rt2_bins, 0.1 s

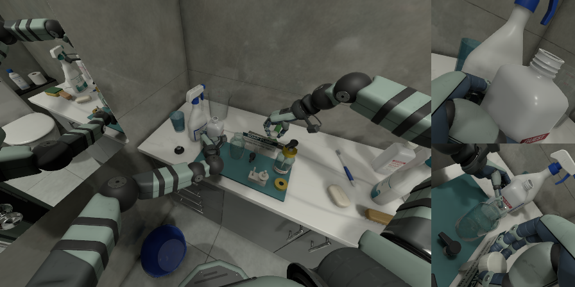R 507 -318 181, 0 -1 -100, 64 77 -1, 22, tips 13 20 104, 20 54 105, 5 56 105, -9 36 47. L 643 -123 95, 72 -65 -26, -67 -74 1, 80, tips 13 7 104, 18 -86 105, 3 -86 105, -11 -87 102. Base. Head -12 48. Camera 132 -19 606, 65 -14 -75, -21 -98 0

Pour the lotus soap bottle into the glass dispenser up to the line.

0 128 128 128 128 128 128 232 128 128 128 128 128 128 128 128 128 128 128 128 128 128 128 128 128 128 20 128 126 128 128 130 128 128 130 128 128 130 128 128 128 128 128 128
